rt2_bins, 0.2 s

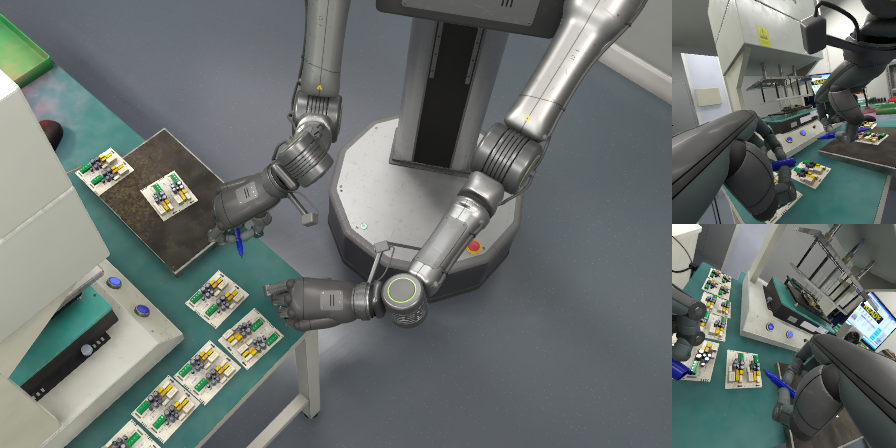R 611 -350 101, 2 -14 -99, 48 -87 14, 0, tips 21 44 128, 22 67 129, 8 54 74, -12 52 66, -26 50 60. L 702 -246 102, -18 -66 -73, -42 72 -55, 2, tips 21 -40 128, 22 -67 130, 8 -53 75, -12 -51 66, -27 -50 60. Camera 1240 -37 1329, -49 -10 -86, -21 98 1

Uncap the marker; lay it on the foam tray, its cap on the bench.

0 122 99 125 130 119 113 254 128 127 128 128 128 128 128 128 129 128 128 128 128 128 128 120 137 116 147 136 129 255 128 129 129 128 127 128 128 128 128 128 128 128 128 128 128
